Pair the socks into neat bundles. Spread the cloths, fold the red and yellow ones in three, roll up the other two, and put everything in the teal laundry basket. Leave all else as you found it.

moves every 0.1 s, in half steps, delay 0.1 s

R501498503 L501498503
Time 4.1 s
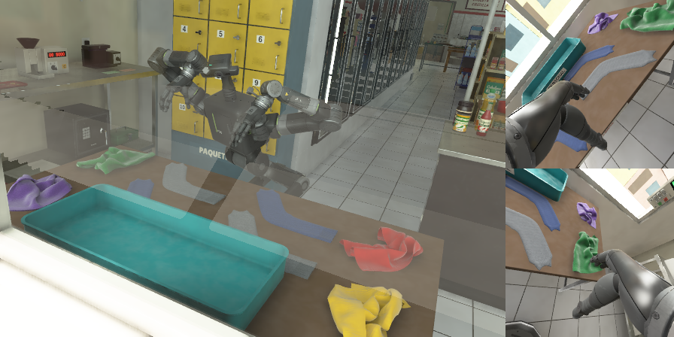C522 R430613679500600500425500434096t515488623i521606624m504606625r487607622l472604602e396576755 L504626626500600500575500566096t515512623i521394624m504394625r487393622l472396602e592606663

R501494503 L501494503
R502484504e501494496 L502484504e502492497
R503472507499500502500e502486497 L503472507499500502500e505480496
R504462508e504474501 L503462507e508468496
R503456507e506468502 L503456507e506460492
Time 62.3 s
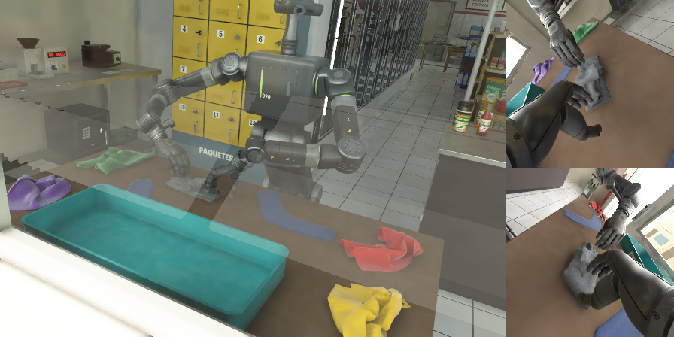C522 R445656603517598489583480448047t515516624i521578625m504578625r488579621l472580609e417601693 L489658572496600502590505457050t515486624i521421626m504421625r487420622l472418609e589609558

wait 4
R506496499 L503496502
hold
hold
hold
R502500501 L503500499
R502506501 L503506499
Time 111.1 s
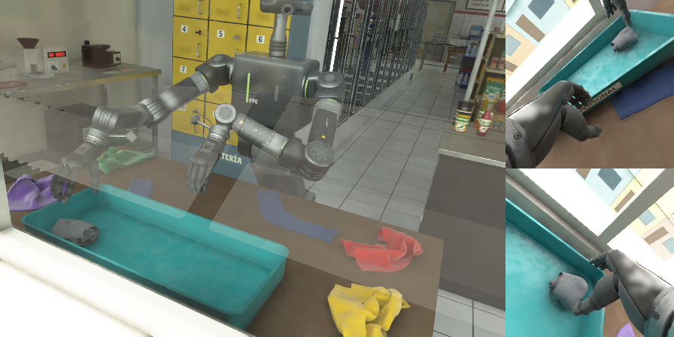C522 R394632500493598484459483411095t515492624i521602625m504602626r487602622l472601604e420600607 L472633531499600498546503589050t515486624i521421625m504421625r487420622l472418609e558607535

R508492539500494500500t500513501i500491500m500489500r500489500l500491504 L501498503500514500500
R508492563503492499500t500513500i500489500m500489500r500489500l500491504 L501496506500524500500t500495500i500505500m500505500r500505500l500504500
R511492577504490498500t500509500i500490500m500488500r500489500l500492503 L500496507500530500500t500496500i500504500m500503500l500503500
R509492583504488498500t499509500i500490500m500488500r500489500l500491502 L498496506499534502500t501492499i500503500l500502500
R512492583506488499500t499511500i500490500m500488500r500488500l500487501 L498498506499534502500t500499500i500501500
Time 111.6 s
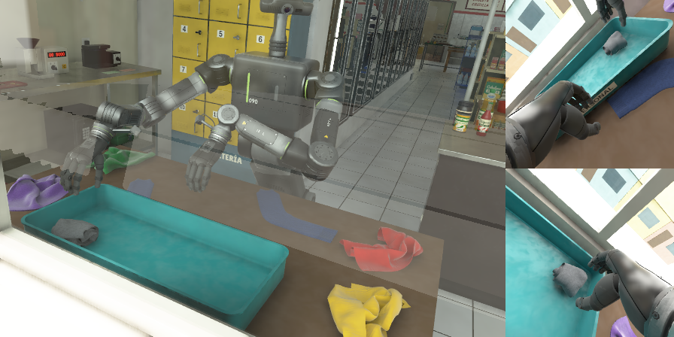C522 R396631512494599485464484408069t516506625i521590626m504589626r487590622l472591608e414603618 L472632532499600498559502581039t515480624i521426625m504427625r487426622l472424609e561607534

R513492581506488499500t500510500i500490500m500488500r500488500l500488500 L498498506502534501500t500495499i500503500m500502500
R513496581504488498500t500509500i500489500m500495500r500495500l500492499 L498498503502534501500t499502500i500500501m500500501
R512496578504488498500t500502500i500495500m500495500r500495500l500496500e473492576 L498498503500534500500
R513496577504488498500t500503500i500496500 L496498507500534500500i500499500m500499500
R513496577506488499500t500503499i500496499 L496498507500534500500
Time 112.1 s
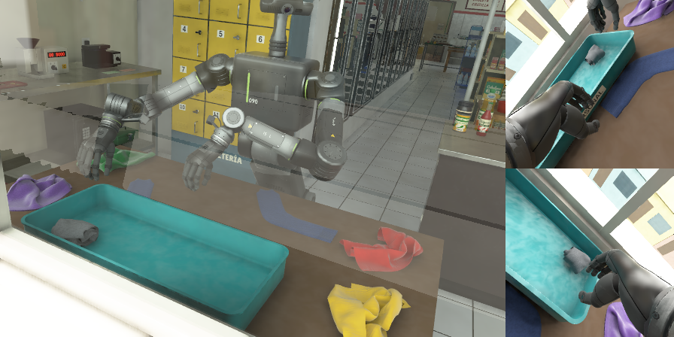C522 R398630533496599487473487404041t515519625i521574626m504575626r487576622l472576609e407605638 L470632533498600498581503559035t515477624i521428626m504428626r487426622l472425609e567605532

R514498575506488499500t501509498i500494499m500497499 L495498504499532502500
R515498571504490498500t500501500i500500499m500500499 L495498504501532503500
R515498571504490498500i500502500m500501500 L495498504502534501500e508484491
R513500569504488498500 L495500504500534500500
R513502569504488501500 L493500503500534500500
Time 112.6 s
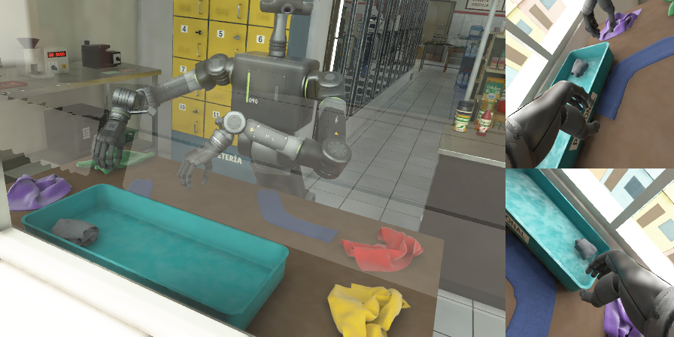C522 R402630552498600491483490402034t515522624i521572625m504572625r487573622l472575609e403601657 L468632534497600499595503531036t515478624i521428625m504427625r487426622l472425609e569602531

R515506571504490501500 L492504504500534500500
R518508570503490499500 L491506506500534500500
R518510570503490499500 L489508505500532500500
R517514567503490499500 L489510505502532501500
R517518564504490498500 L489514505501534503500
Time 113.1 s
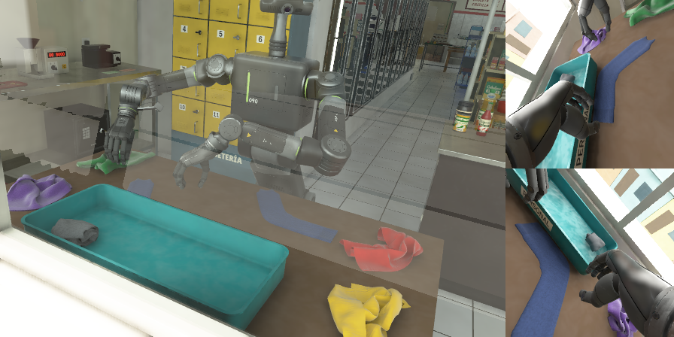C522 R405632570499600493493493401036t515521625i521572625m504573625r487573622l472575609e401591675 L465634535498600500600502501036t515478624i521428625m504427625r487426622l472425609e568600530

R516522559504490498500 L491516503499534502500
R515524556504490501500 L489520502500534500500
R516528552504490501500 L489522502500534500500
R513532545503490499500 L491528503500530500500
R512540539503492499500 L491536503500526500500
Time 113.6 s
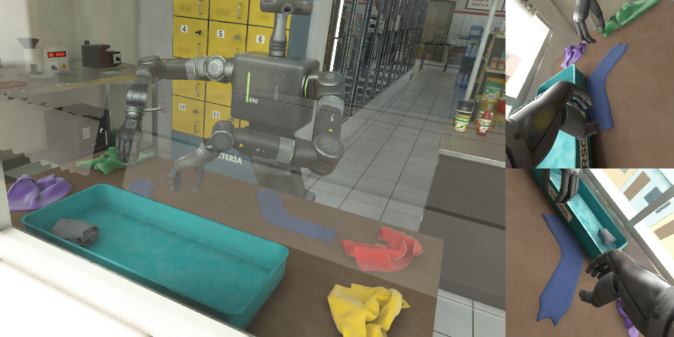C522 R409639586500600496502496400036t515521625i521572625m504573625r487573622l472575609e401574687 L462639536497600501596503471036t515478624i521428625m504427625r487426622l472425609e563600531

R511552529500494500500 L492550502500520500500
R510560521500494500500 L494560501499514502500
R507554514 L496556502499510502500
R505540511500498500500 L497540501500506500500
R504520505 L500520500
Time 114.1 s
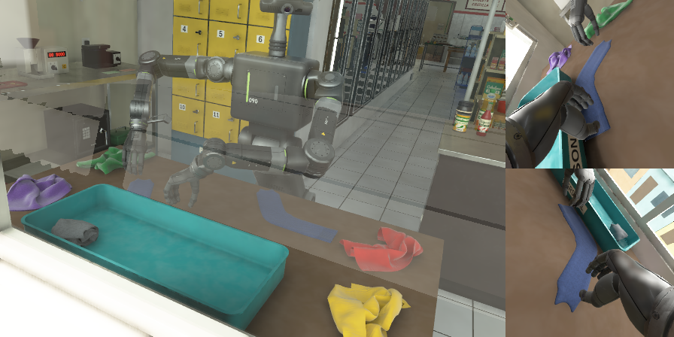C522 R411652593500600497508497400036t515521625i521572625m504573625r487573622l472575609e402573689 L460652537498600502589503455036t515478624i521428625m504427625r487426622l472425609e558605534

hold
R503498499 L503498499
hold
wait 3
L501498498
hold
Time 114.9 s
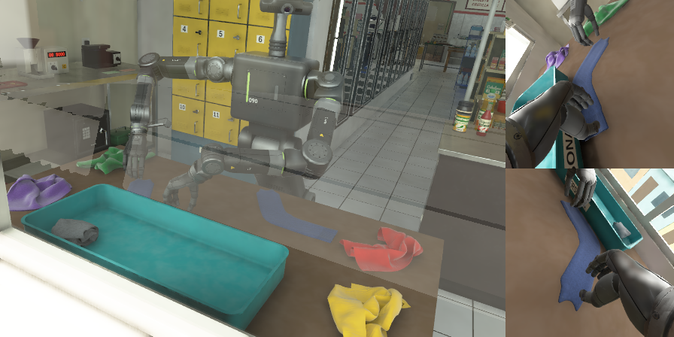C522 R412655594500600497508497400036t515521625i521572625m504573625r487573622l472575609e402574689 L459655537498600502589503454036t515478624i521428625m504427625r487426622l472425609e557606535

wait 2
R502500501 L502500501
R502504501 L500504500
R503508499 L501508498
R503510499 L501510498
R503510499 L501510498
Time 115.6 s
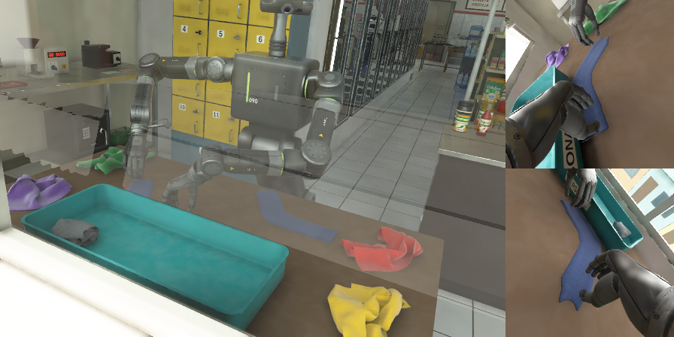C522 R412656593500600497508497400036t515521625i521572625m504573625r487573622l472575609e402575689 L459656537498600502589503454036t515478624i521428625m504427625r487426622l472425609e556607535

R503510499 L501510498
R502510501 L501510498
R502510501 L500510500
R503510499 L500510500
R503510499 L500510500
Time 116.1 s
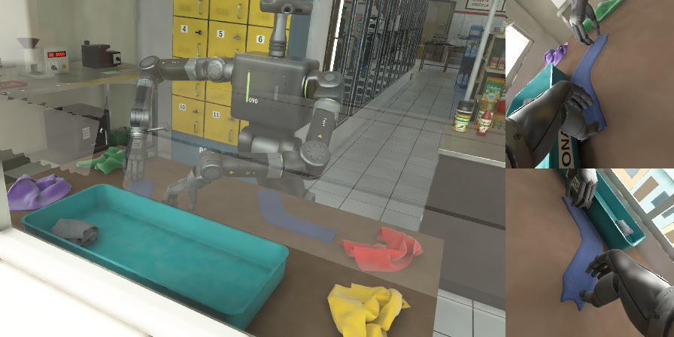C522 R411659594500600497508497400036t515521625i521572625m504573625r487573622l472575609e403578689 L459659536498600502589503454036t515478624i521428625m504427625r487426622l472425609e556608536

R502508501 L501510498
R502508501 L501510498
R503508499 L501510498
R503510499 L501510498
R503510499 L501510498e496498499
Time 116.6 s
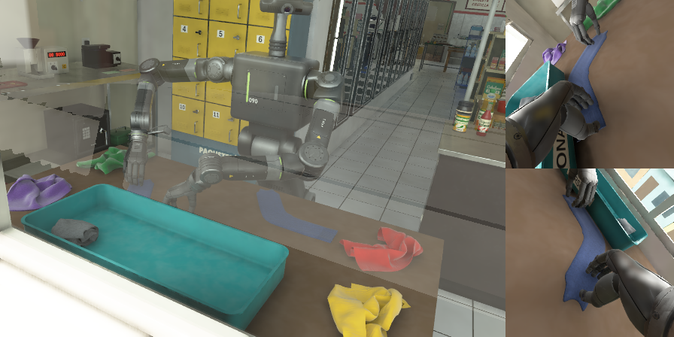C522 R412662594500600497508497400036t515521625i521572625m504573625r487573622l472575609e403580688 L458662536498600502589503454036t515478624i521428625m504427625r487426622l472425609e555609537

R503498499 L503498499
L503498499
Lt500501501
hold
Lt500501501
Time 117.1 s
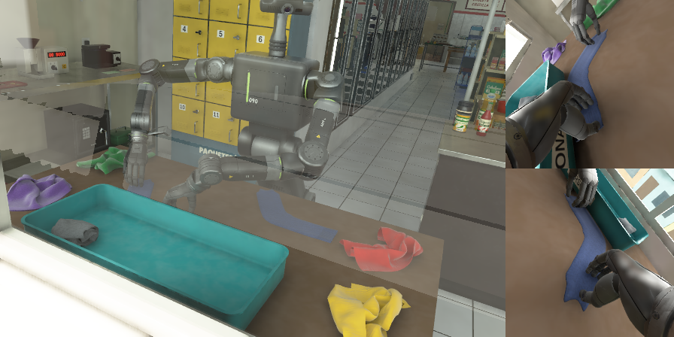C522 R412663593500600497508497400037t515521625i521572625m504573625r487573622l472575609e403581688 L458663536498600502589503454036t515479624i521428625m504427625r487426622l472425609e555609537

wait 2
Rt500500499
R501502498 L503502499
R501504498 L503504499t501501499
R502504501
R502504501m500499500r500497500l500497500 L503506499
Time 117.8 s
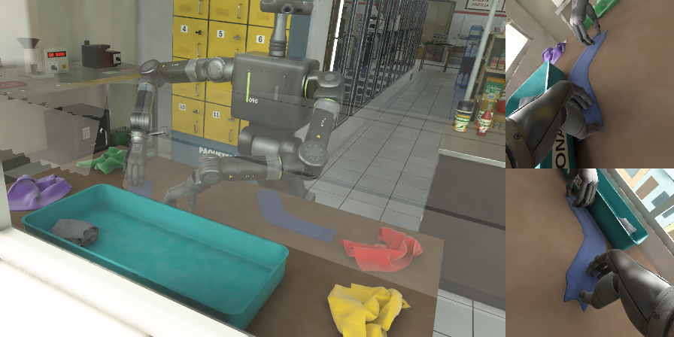C522 R412663593500600497508497400037t515521624i521572625m504573625r487573622l472575609e403581688 L458663536498600501589503454036t515478624i521428625m504427625r487426622l472425609e555609537

Rt501505500i500498500m500498500r500494500l500495500
Rt501509499i500495499m500497499
Rt501509499 Lt501502501
Ri500497500m500498500r500498500l500497500
Rt500500501r500498500
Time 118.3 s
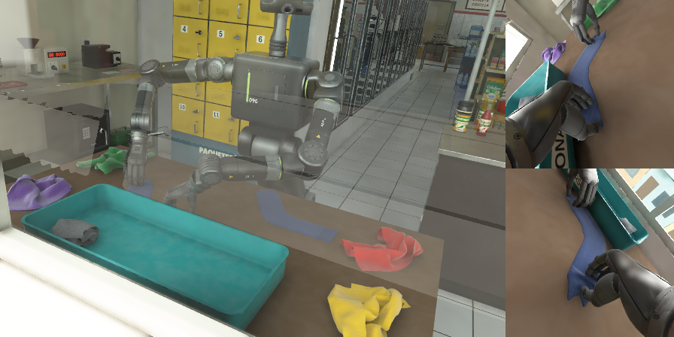C522 R412663593500600497508497400025t516529623i521568624m504570624r487567622l472570609e403581688 L458663536498600501589503454036t515479624i521428625m504427625r487426622l472425609e555609537

Rt500498501r500498500l500497500
Rt500497501m500499500r500498500
Rt500498501m500498500r500498500l501498500 Lt500501501i500501500m500501500r500502500l500501500
R501504498t500508498i500495499m500496499 L500504500t500496500i500505500m500505500r500506500l500505500
R502506497t502520494i499488497m500492498r500498500 L499506502
R502504494t503531487i499483495m501490497l500498500 L496506502t500495500i500505500m500505500r500506500l500505500
R500502493i499485495m501491497r500497500l500497500 L495506504t500495500i500505500m500505500r500506500l500505500
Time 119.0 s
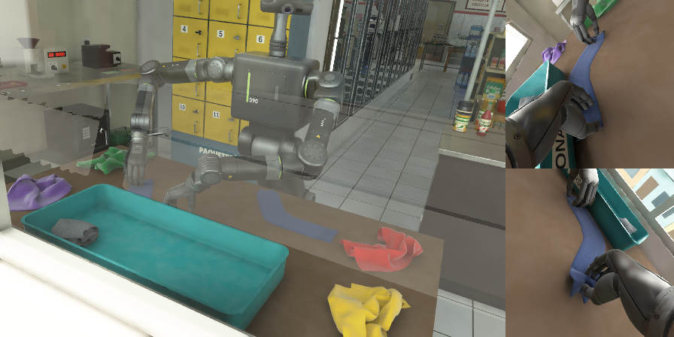C522 R412664593500600497508497400011t516537621i521562624m504565624r487564622l473566609e403582688 L458663536498600501589502454031t515477624i521431625m504431625r487431622l472429609e554609537

R500502493t502517492i500488496m500493498r500496500l500496500 L495504504i500505500m500505500r500506500l500505500
R502504494i500487496 L498506503t500495500i500505500m500505500r500506500l500506500
R503504492t502518491i500486495m500493498r500497500l500497500 L496506502t500495500i500505500m500505500r500506500l501506500
R503504492t502519491i500485495m501493498r500497500l500497500 L495506504t501495500i500505500m500505500r500506500l501506500
R502504494m501492498l500497500 L495506504t501495500i500505500m500505500r500506500l500506500
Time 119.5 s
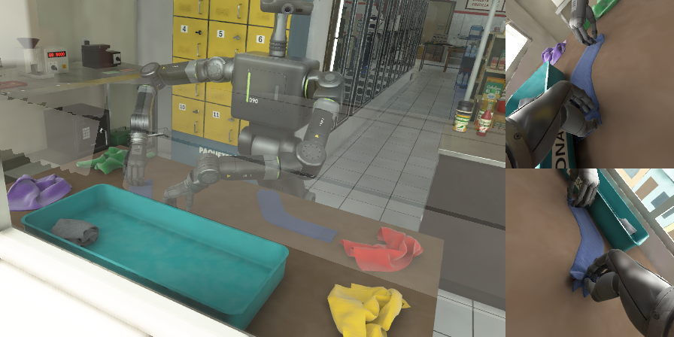C522 R412664591500600496508496400000t517545619i521559624m504559623r487559622l473561610e403584687 L456663537498600501589502454018t514472624i521439625m504438625r487440622l472437609e553608538

R502504494t502520490i499484494r500498500 L496504502t501495500i500505500m500505500r500506500l500505500
R503506492t502521489i498483494m500492497r500498500l500498500 L496506502t500495500i500505500m500505500r500506500l500506500
R501506491m500492497 L496506502t500495500i500506500m500506500r500506499l500506500
R501504496t502522489m500492497r500498500l500498500 Lt500494500i500506500m500506500r500505499l500506500
Ri500482493m500492497 L500506500t501494500i500506499m500506500l500505500
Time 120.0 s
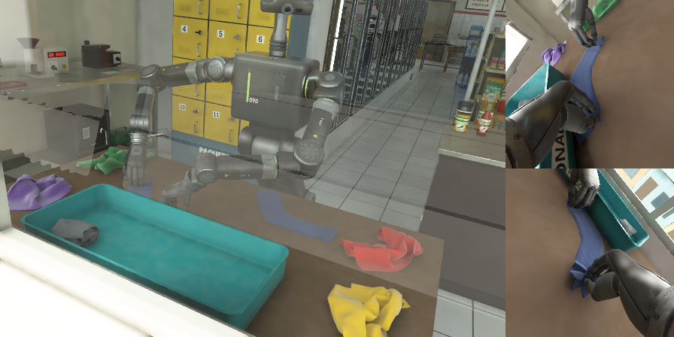C522 R412664589500600496508496400000t517545620i520558624m504557624r487555622l473557610e404586686 L455663537498600501589503454004t514465625i521446626m504446626r487450622l472447610e551609538

Rt502523488m500491497r500498500l500498500 L500506500i500506498m500506499
Lt501486496i500509497m500505498
R503506499t501524487i498481492 Lt503471488i498515493m501508495
Rm501493497r500499500l500499500 Lt505460479i497522489m502511493
Lt505460479
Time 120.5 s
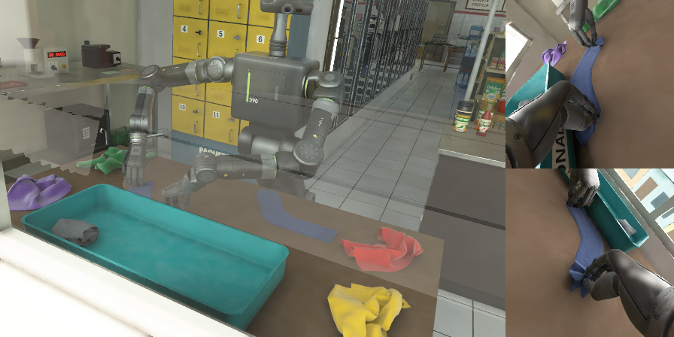C522 R412663589500600496508496400000t518545620i522558625m504554624r487553622l472555610e404586686 L455663537498600501589503454000t515463625i524451625m504451626r487453621l472451610e551608538

Rt501524487m501493497 Li492519491
Rr500499500 Li495521489
Rl500499500 Li496522489
Ri497480492
R502496501 L503496499
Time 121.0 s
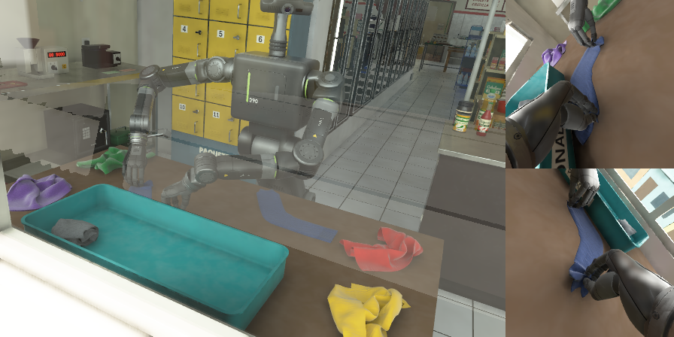C522 R412663589500600496508496400000t518545621i522558625m504554624r487552622l472554610e404586686 L455663538498600501589503454000t513461625i522450626m506450626r487453621l472451610e551609538

R502484501 L503484502
R504464501t503525487 L503466502m499512494
R510446500 L505450503
R516436498m500493497r500499500 L508440506
R520438499i504478491l500499500 L513440506
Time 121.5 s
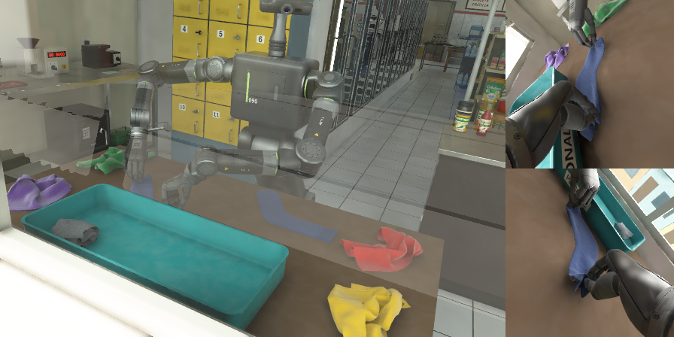C522 R413656589501600497508497400000t516546621i516559625m504553624r487552622l472553610e403582687 L455655538498600502589503454000t513461625i522450626m508449626r487453621l472451610e552607536

R524442500 L522444503
R528444497 L528444497
R535446495t501524487m501494497r500499500l500499500 L535446495
R542448495i492481492 L541448494
R544452496 L546452493
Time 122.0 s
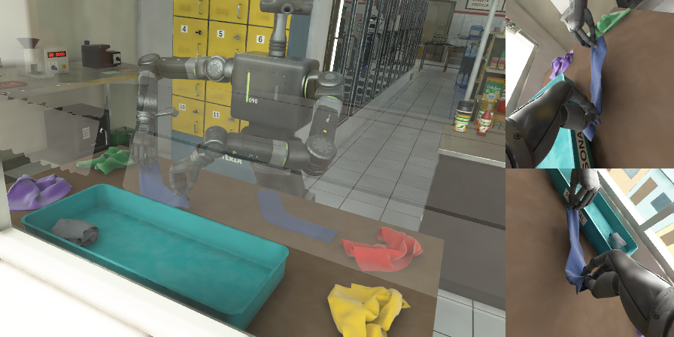C522 R420641588500600497508497400000t518549620i529556625m504552624r487550622l472552610e402574688 L461641538498600501589503454000t513461625i522450626m508449626r487453621l472451610e558602532

R542458495m501492496r500499500l500499500 L544458491e537478484
R535468495t502522487m501491496 L538468494
R528476495r500499500 L528476495
R517486497 L517486497
Rl501499500 L508494498
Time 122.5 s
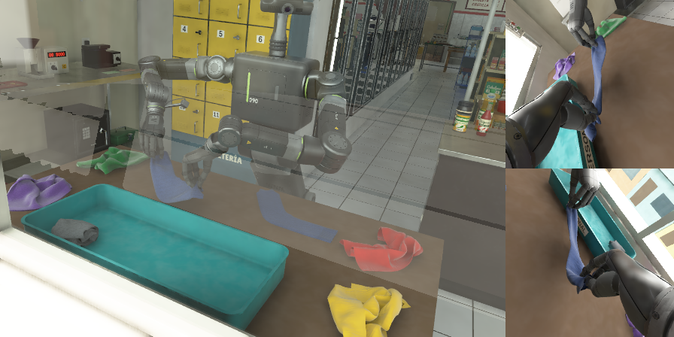C522 R429633587500600497508497400000t518551620i530554625m504553625r487549622l472551610e401576687 L470632536497600502589503454000t513461625i522450626m508449626r487453621l472451610e567598529

hold
hold
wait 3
R503500499 L503500499
hold
hold
